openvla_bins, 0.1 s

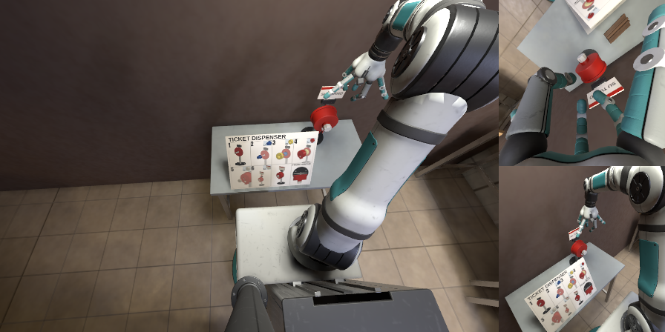R 391 -283 729, -4 41 91, -2 -91 41, 40, tips 0 -28 146, 113 -37 129, 17 23 147, -17 23 146, -112 -36 130. Base. Camera 951, 0 -47 -88

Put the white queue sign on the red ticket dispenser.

done
